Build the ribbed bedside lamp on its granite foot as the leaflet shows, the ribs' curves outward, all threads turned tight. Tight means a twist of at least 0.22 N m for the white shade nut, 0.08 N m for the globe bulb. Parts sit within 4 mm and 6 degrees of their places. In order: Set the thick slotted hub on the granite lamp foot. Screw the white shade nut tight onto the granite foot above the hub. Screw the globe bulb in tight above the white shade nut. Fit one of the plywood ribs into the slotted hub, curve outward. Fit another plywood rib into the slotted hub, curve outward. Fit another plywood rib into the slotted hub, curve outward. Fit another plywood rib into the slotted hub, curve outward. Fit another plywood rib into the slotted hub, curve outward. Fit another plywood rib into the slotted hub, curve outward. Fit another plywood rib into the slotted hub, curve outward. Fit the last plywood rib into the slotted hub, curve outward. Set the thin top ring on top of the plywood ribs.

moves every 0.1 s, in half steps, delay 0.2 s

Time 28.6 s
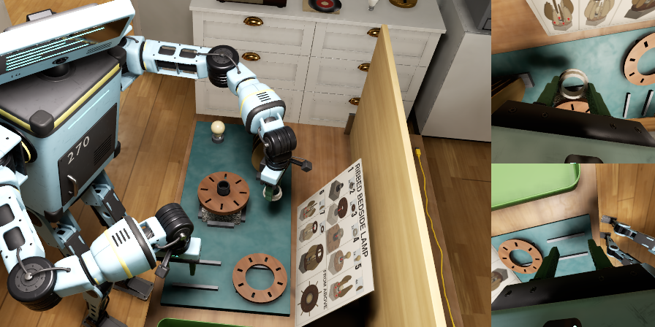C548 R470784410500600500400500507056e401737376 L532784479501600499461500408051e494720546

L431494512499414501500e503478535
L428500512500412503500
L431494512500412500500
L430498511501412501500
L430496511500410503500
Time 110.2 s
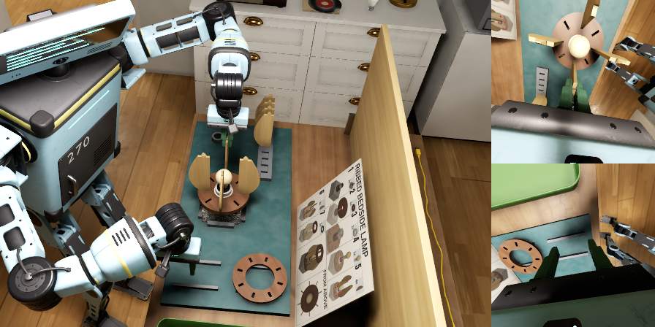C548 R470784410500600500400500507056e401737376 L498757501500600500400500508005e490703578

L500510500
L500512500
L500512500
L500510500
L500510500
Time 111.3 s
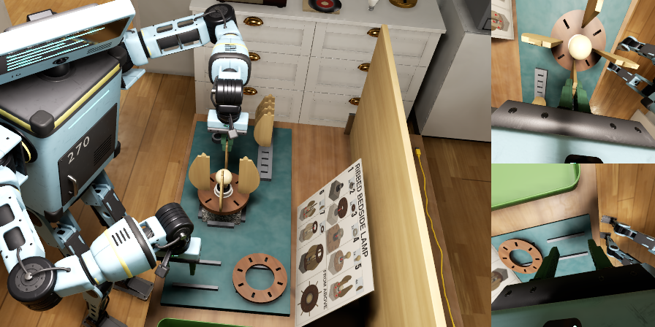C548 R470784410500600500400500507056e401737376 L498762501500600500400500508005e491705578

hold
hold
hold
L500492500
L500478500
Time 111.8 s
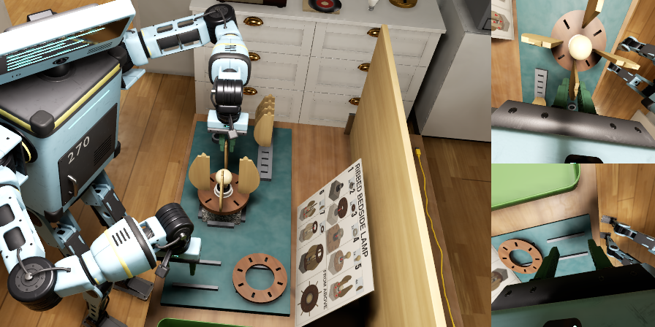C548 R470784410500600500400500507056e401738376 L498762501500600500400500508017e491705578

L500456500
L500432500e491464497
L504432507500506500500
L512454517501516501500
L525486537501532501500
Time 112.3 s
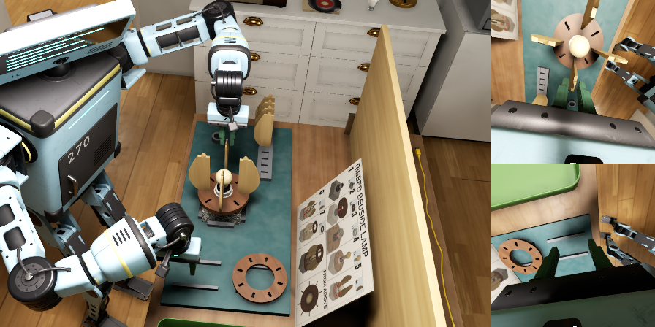C548 R470784410500600500400500507056e401738375 L498753501500600499400500508017e490701578

L542512561500550500500
L549532579500564500500
L555538587500572500500
L558538590500576500500e481532561
L558538590500578500500e476526560
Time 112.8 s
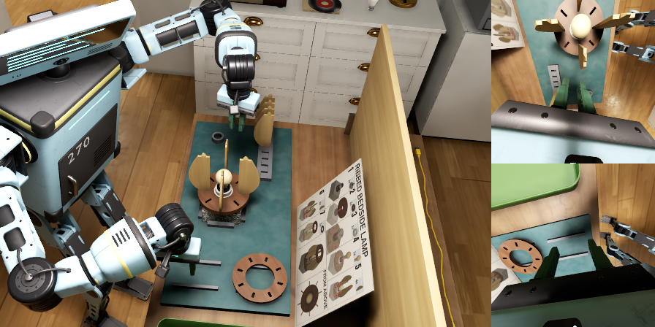C548 R470784410500600500400500507056e401738375 L506750513500600500409500542017e488704588

L557538589500578500500
L558540590500576500500
L559538589500574500500
L556536586500574500500
L546530571500562500500
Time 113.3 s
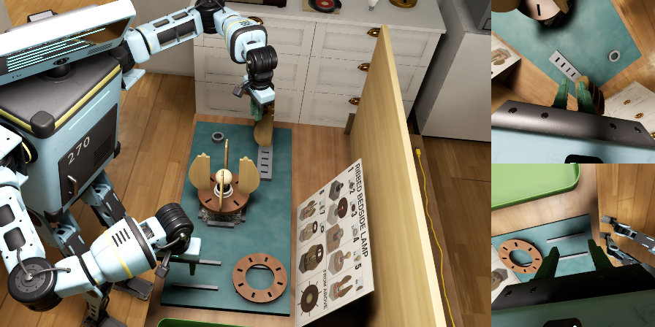C548 R470784410500600500400500507056e401738375 L522761538500600500459500591017e482712604

L533522550500544497500
L516512526500526497500
L506504511
hold
hold
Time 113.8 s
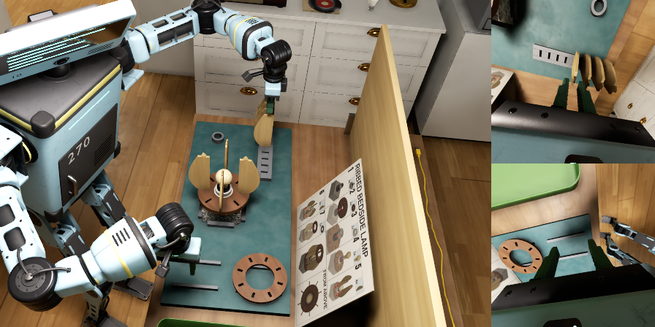C548 R470784410500600500400500507056e401738375 L532768554500600500506500600017e478717610

L501512499
L501528499501500501500
L500542500e501504499
L499548499
L499542499
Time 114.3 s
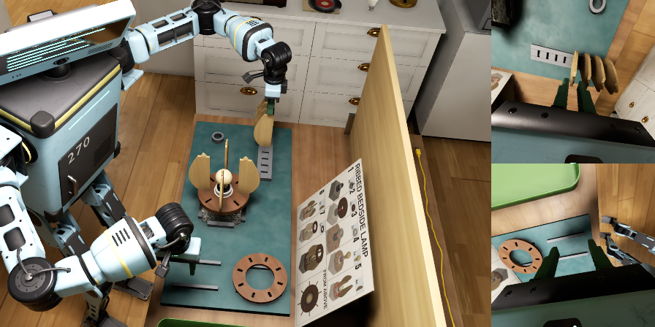C548 R470784410500600500400500507056e401738375 L533771554500600500507500600017e479718609

L499534501500500500483
L501518501
hold
L500500500
L500498500
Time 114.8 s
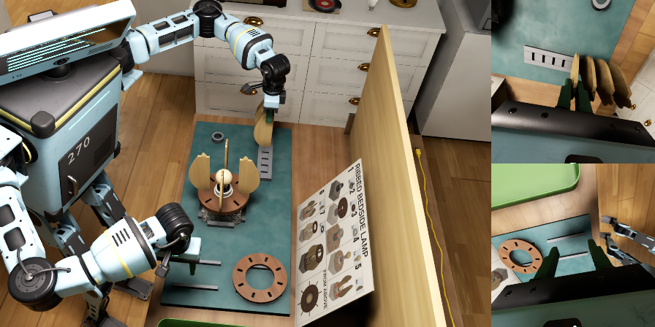C548 R470784410500600500400500507056e402738375 L533780554500600501507499600006e479720609

L500486500
L500470500
L500444497500498500500
L501426493500496500500
L501430479500486500500
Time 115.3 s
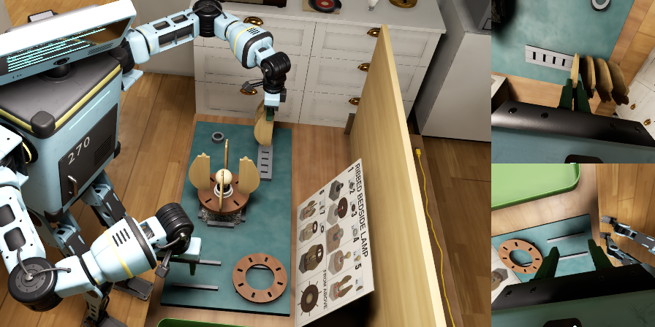C548 R470784410500600500400500507056e402738375 L533777554500600501507499600005e479719609

L502448460500474500500
L505468433500456500500
L507482411500438500500e535478437
L507490394500428500500e537478422
L506488385501422499500e537480411
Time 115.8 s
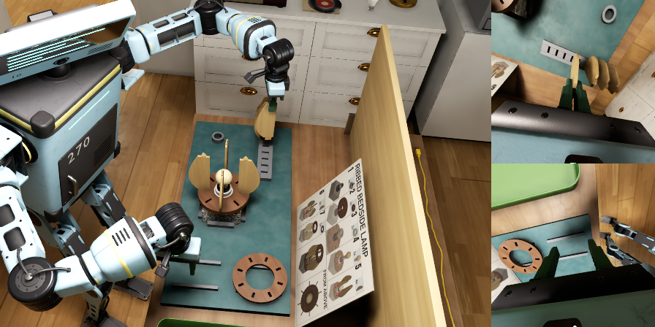C548 R470784410500600500400500507056e402738375 L533762545500600500486500599005e482714603

L508490384501418499500e532484404
L506490382500418500500e528486400
L506486382499418499500e521486396
L508490384500418497500e515488391
L508486381500418497500
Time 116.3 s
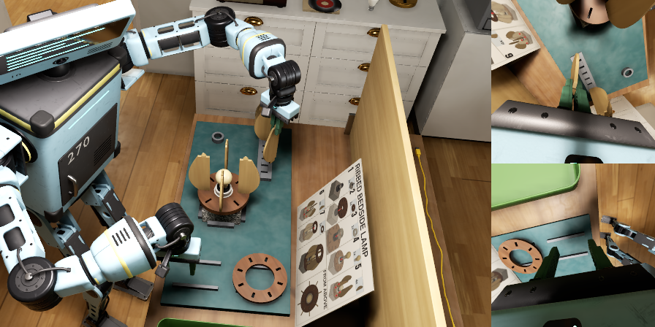C548 R470784410500600500400500507056e401737375 L535759515499600501424499565005e492709579

L502490384501418499500
L488490387500418497500
L471494396500420497500
L447500422499428499500
L426500453499440499500
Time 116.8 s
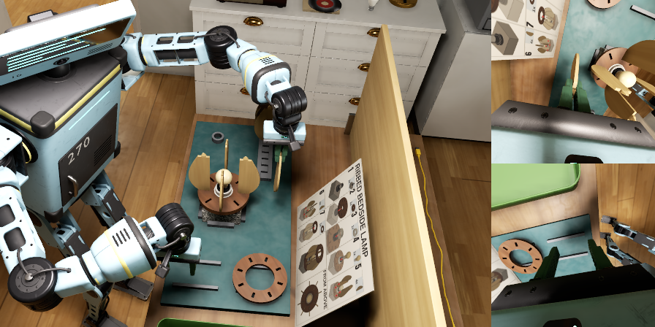C548 R470784410500600500400500507056e402738375 L535756483500600501400500494005e492706548

L408500487500448500500
L398502509500456500500
L416502517499468501500e501480542
L442500515500480503500
L472500507500490503500
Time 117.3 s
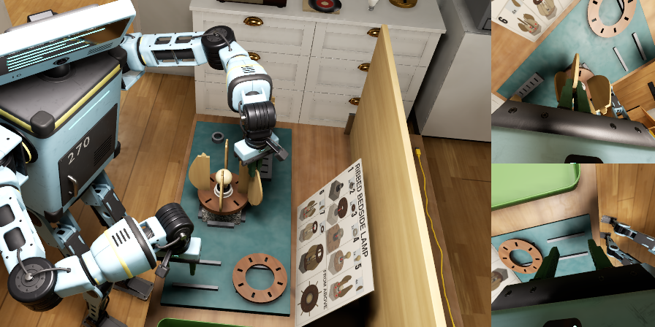C548 R470784410500600500400500507056e401738375 L514756473501600500418501443005e492703547

L492504503501496501500
hold
hold
L500500500
L499504499
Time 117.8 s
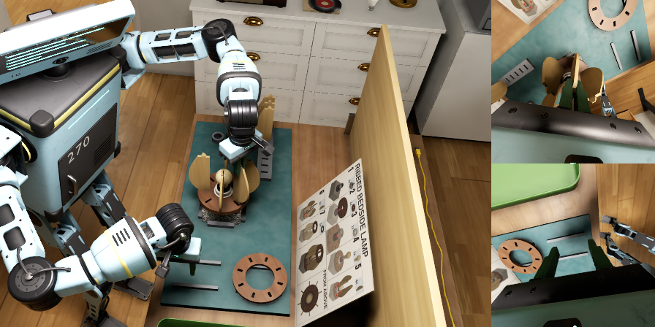C548 R470784410500600500400500507056e401737376 L506756475500600501424500435005e491701550

L500508497
L500510497
L500510500
L500510500
L500510500
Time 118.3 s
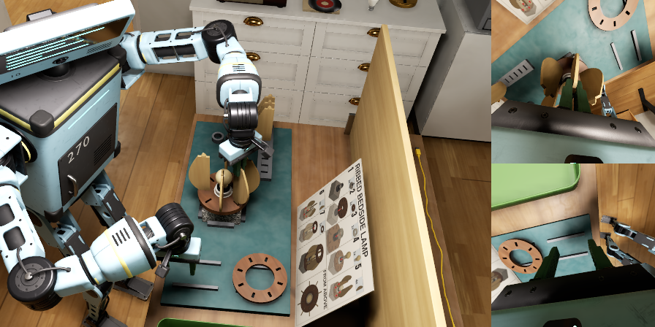C548 R470784410500600500400500507056e401737376 L506758474500600501424500435005e492702550

L500510500
L500510500
L500510500
L500510500
hold
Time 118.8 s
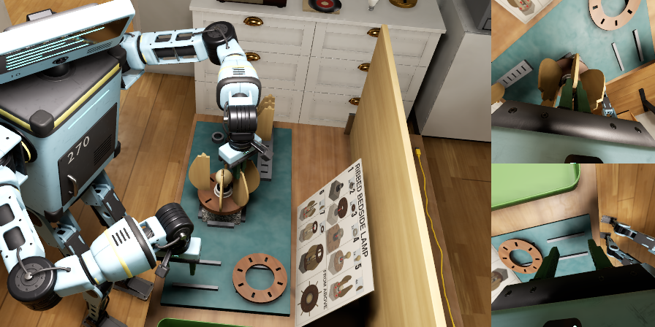C548 R470784410500600500400500507056e401737376 L506761474500600501424500435005e492703550

hold
L501502501500500500512
hold
L500500500
hold
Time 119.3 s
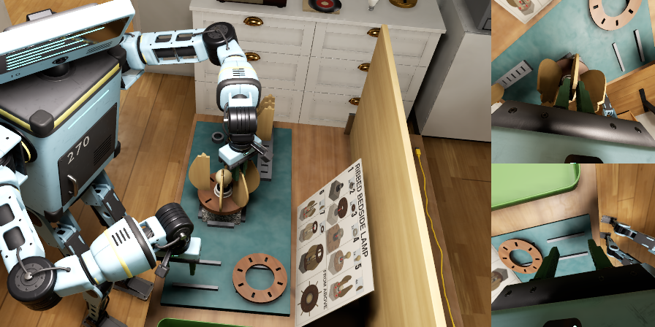C548 R470784410500600500400500507056e401737376 L506762474500600500424500435017e492704550

L499496499
L500486500
L500470500
L500446500
L502430504500498500500
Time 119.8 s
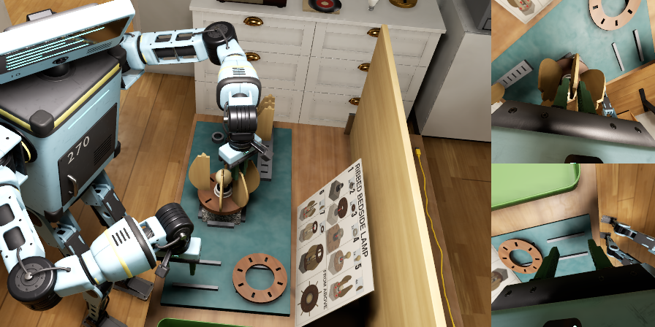C548 R470784410500600500400500507056e401737376 L506760474500600501424500435017e492703550

L506438520500494500500
L514460541500490500500
L522490570500482500500
L528510592500476500500
L532520604500474500500e499508595
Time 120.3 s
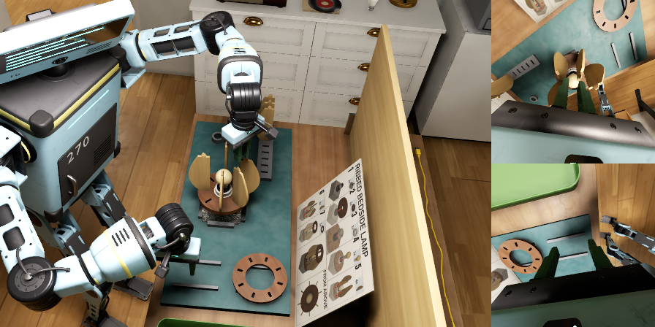C548 R470784410500600500400500507056e401737376 L508746480500600500428500431017e491697554

L532524604500474500500e493510592
L530526602501474501500
L530526602500474500500
L530534602501474501500
L530532602500474500500
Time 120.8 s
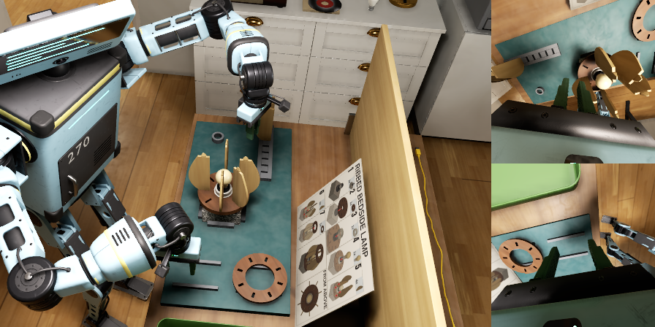C548 R470784410500600500400500507056e401737375 L517752508500600500447500415017e490700578

L530528602500474500500
L530530602500474500500e472520567
L530530602501472501500e471518560
L531530601500474500500e472518553
L531530601500474500500e470522552
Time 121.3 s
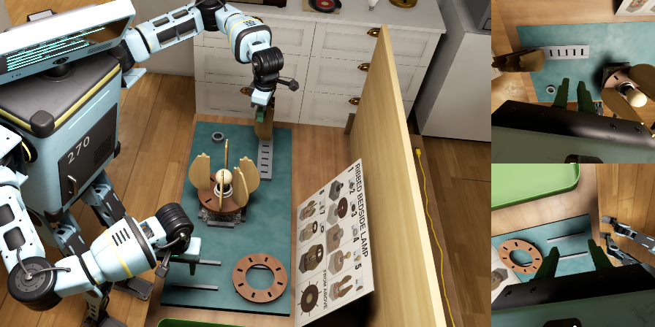C548 R470784410500600500400500507056e401738375 L525761536500600500470500405017e483707599

L528530595501476499500
L522522576501480499500
L516514553500486500500
L509508528501492501500
hold
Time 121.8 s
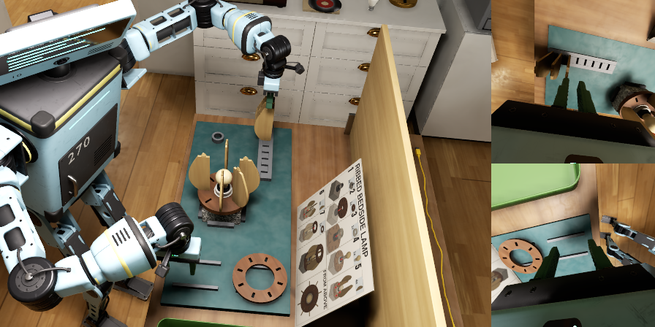C548 R470784410500600500400500507056e402738375 L533767560500600500491500400017e476713612

hold
hold
L500512500
L500528500
L500542500
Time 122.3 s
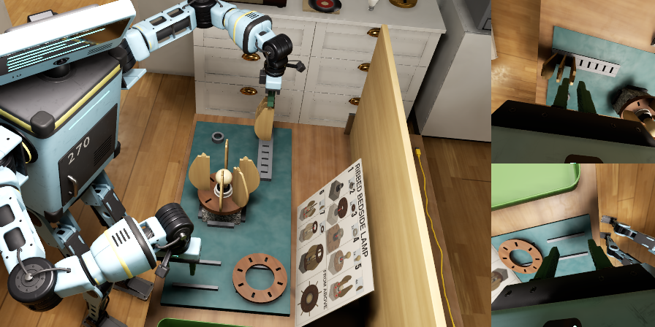C548 R470784410500600500400500507056e401738375 L533768562500600500493500400017e475713613

L500548500
L500544500
L500532500499500499483
L500516500
hold
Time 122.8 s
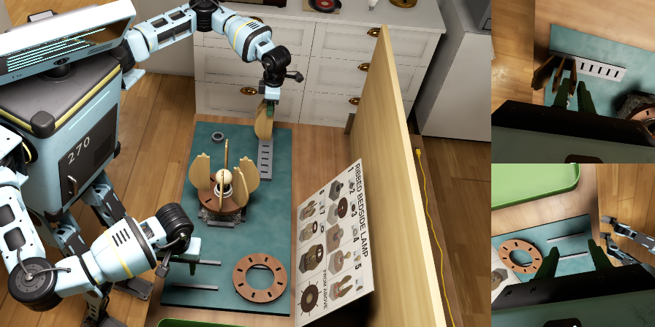C548 R470784410500600500400500507056e402738375 L533779562499600500493500400017e476716613

hold
L500498500
L500486500
L500468500
L496442496
L488424489500498500500e494470500
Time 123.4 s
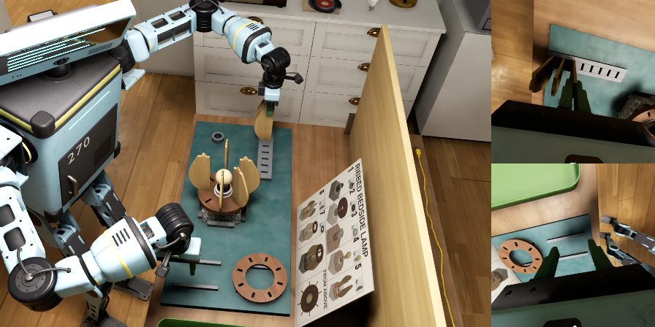C548 R470784410500600500400500507056e402738375 L533780562500600500493500400005e476717613

L471430470500492500500e497470497
L452448452501488501500
L430474434501484501500
L418484420500480500500
L410490415500478500500
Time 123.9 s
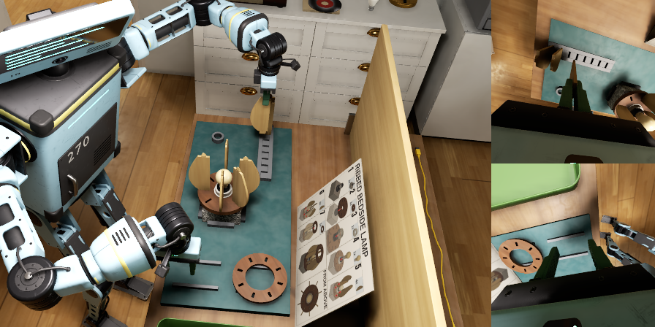C548 R470785410500600500400500507056e401737376 L527763556500600500498500400005e475711613

L410492415500480503500
L411490414499480501500e521474463
L412492415499478501500e524468454
L412492415500478500500
L411492414500478500500
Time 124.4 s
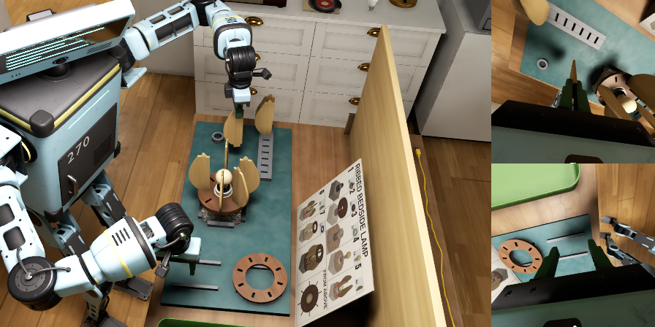C548 R470784410500600500400500507056e401737376 L504760534500600500517500401005e478707607

L411490414499478501500
L412492415500478503500e526462414
L411492414499480501500e521458405
L411492414500480500500e515458396
L414492414499478501500e508462389
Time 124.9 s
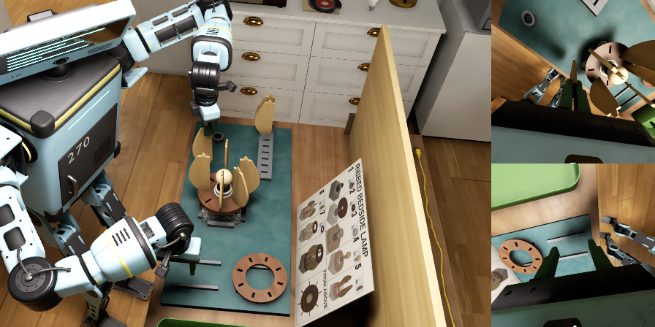C548 R470784410500600500400500507056e401738375 L480758511500600500537500407005e486698588

L425490413499478501500
L455494408499478501500
L493496405500480500500
L534500423500484500500
L569502447497486500500
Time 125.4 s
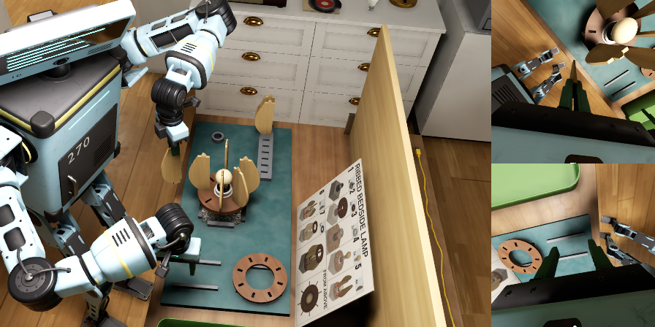C548 R470784410500600500400500507056e402738375 L460756488500600500554500416005e487689559

L597502476497490500500
L606502498499492499500
L582502506
L554500504
L526500502501498499500
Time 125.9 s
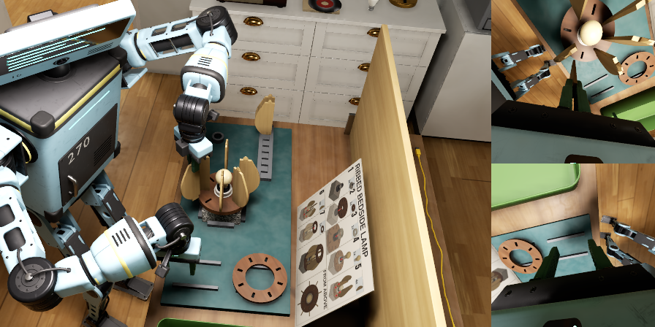C548 R470784410500600500400500507056e402738375 L478756476499600500564500423005e489693552

L507500501500498500500
hold
hold
L500502500
L500504500
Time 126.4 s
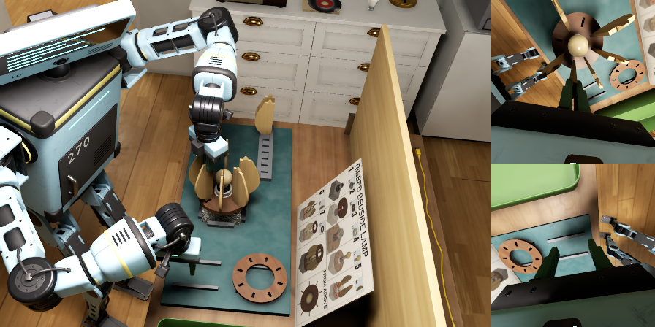C548 R470784410500600500400500507056e401738375 L485756476500600500565500424005e489694554

L499508499
L499510499
L500512500500502500500
L500512500
L500510500
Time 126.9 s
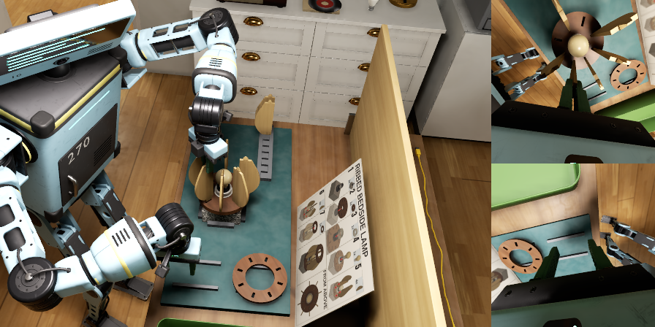C548 R470784410500600500400500507056e401738375 L485758476500600500565500424005e490695553

L500510500
L500510500
L500512500
L500510500
hold
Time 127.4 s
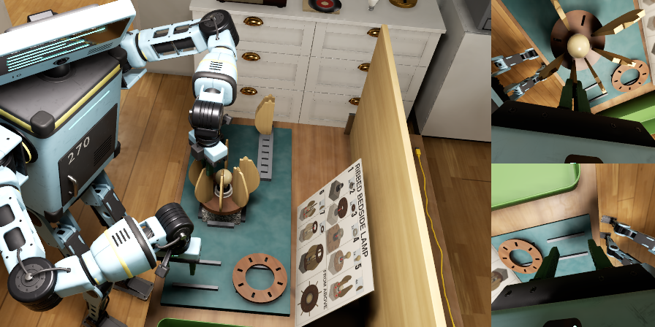C548 R470784410500600500400500507056e401738375 L485761476500600500564500424005e490696553

L500500500
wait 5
L500500500500500500512
hold
hold
hold
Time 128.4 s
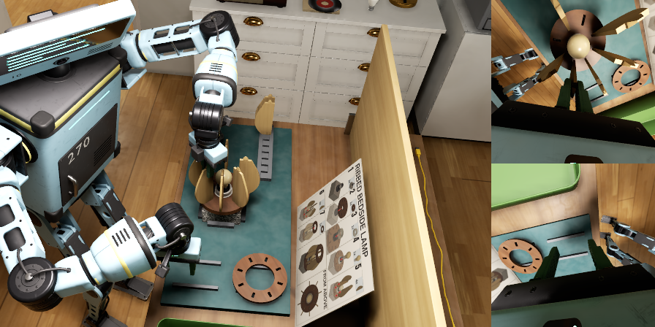C548 R470784410500600500400500507056e401738375 L485762476500600500564500424017e490697553

L500498500
L500488500
L500472500
L500448500
L502430504
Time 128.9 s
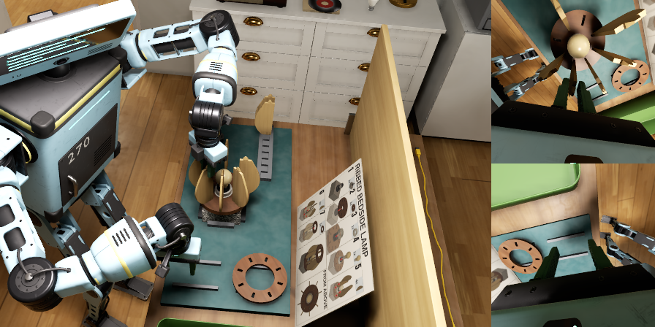C548 R470784410500600500400500507056e401738375 L485760476500600500564500424017e490696553

L509436520500504500500
L521458539500510500500
L535482565500516500500
L547502588500520500500
L550512599500522500500
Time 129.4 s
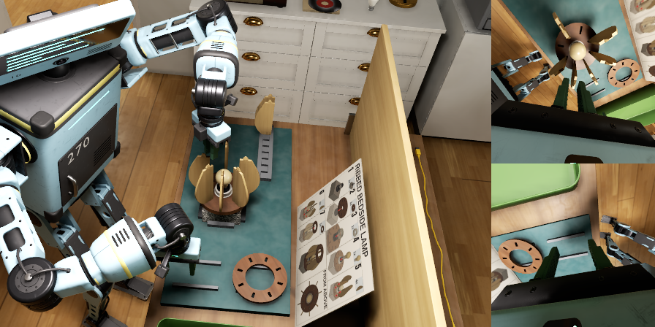C548 R470784410500600500400500507056e401738375 L488746482500600500560500420017e488691558

L551514600501524501500
L551516597500524500500e487522587
L550520596501522499500
L548522598501522499500
L548526598501522501500
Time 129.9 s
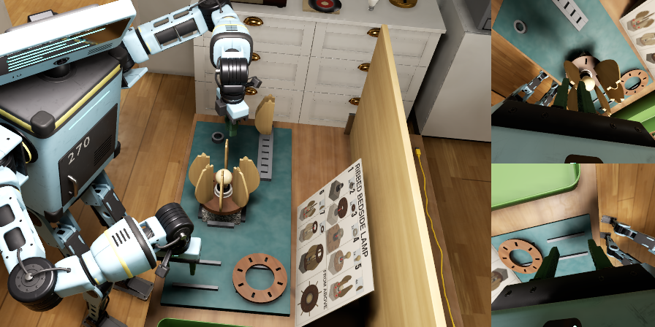C548 R470784410500600500400500507056e401738375 L502749508500600499542499409017e488697582

L550530596500522500500
L551530595500524500500
L548530595500524500500
L550530596501522499500e470524552
L550530596501522499500e472520545
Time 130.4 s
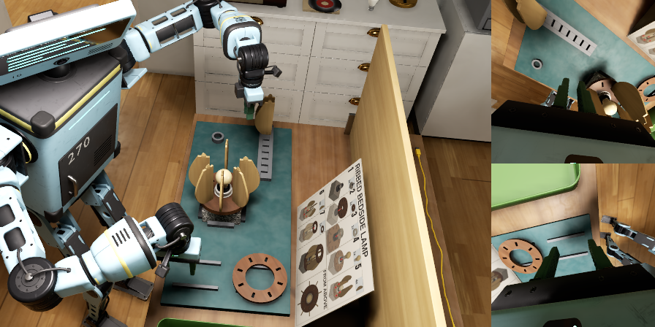C548 R470784410500600500400500507056e402738375 L515757534500600500522500402017e481706602

L550530593500522500500e473522540
L548532595500522500500e477522533
L547528591501522499500
L539522575501518499500
L527518553500514500500
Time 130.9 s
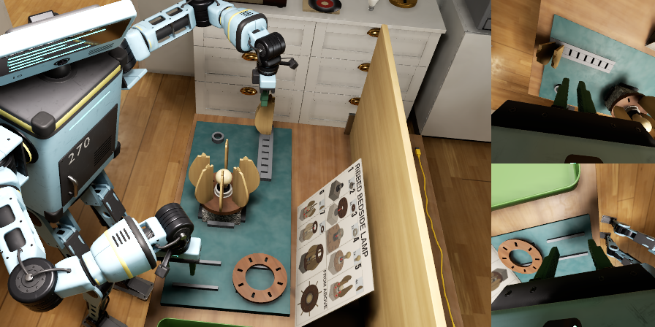C548 R470784410500600500400500507056e402738375 L529765560500600500502500400017e474713614

L515508528
hold
hold
hold
L501514499
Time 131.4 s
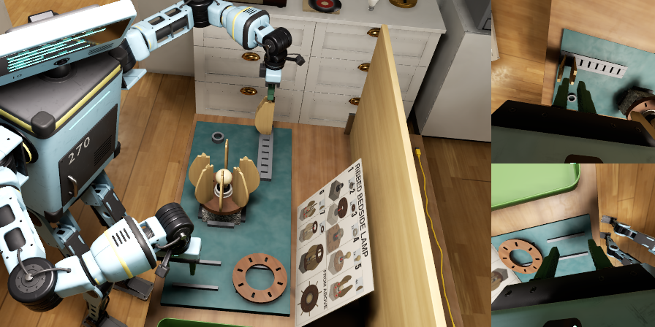C548 R470784410500600500400500507056e402738375 L534768570500600500493500400017e472715617

L501528499
L500542500
L500548500
L500544500
L500532500500500500483
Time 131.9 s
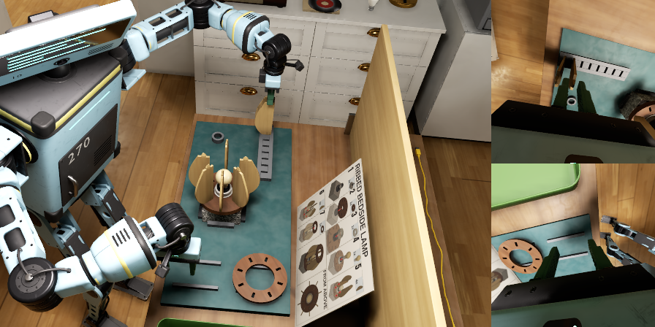C548 R470784410500600500400500507056e402738375 L534775570500600500493500400017e472717617

L500516500
L500506500
hold
L500498500
L500488500
L500470500
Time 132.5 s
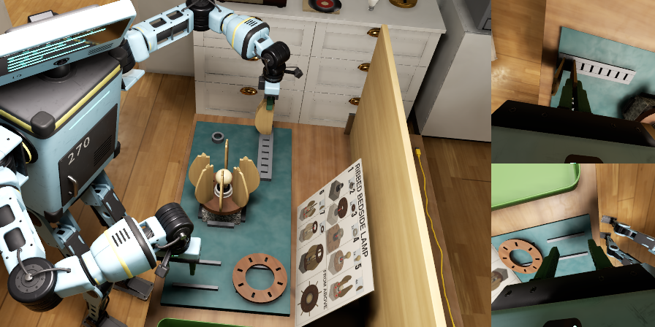C548 R470784410500600500400500507056e402738375 L534780570500600500493500400005e473719617

L498444496500502500500
L493426490500504500500e499476499
L478430474500510500500
L459446453500516500500
L441468431501524501500
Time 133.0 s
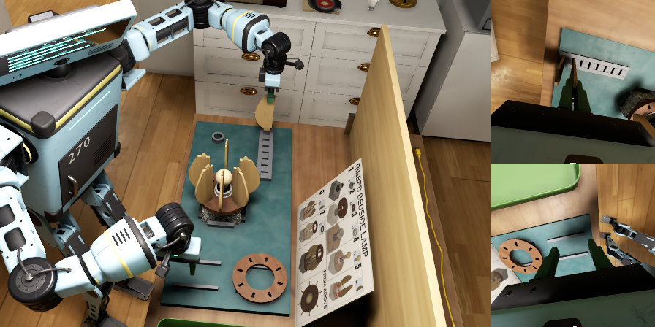C548 R470784410500600500400500507056e402738375 L533769569500600500492500400005e472716617

L428482416501530501500
L422488410500534500500
L421488409499534501500e516482477
L419490408499534501500e523478467
L421490409499532501500e526474461
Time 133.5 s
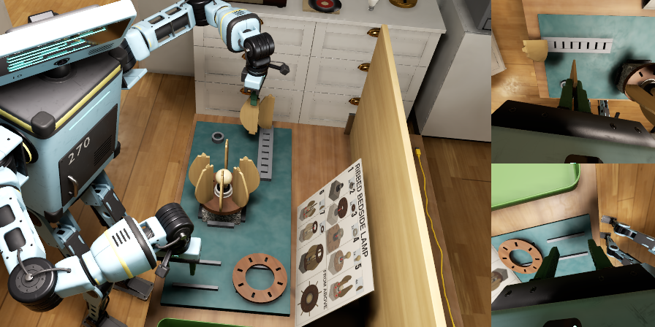C548 R470784410500600500400500507056e402738375 L517760551501600501469501405005e474712614

L421492409500532503500
L422486408499532501500
L423490406499534501500
L432492403499532501500e534470417
L457494397499526501500e534470403
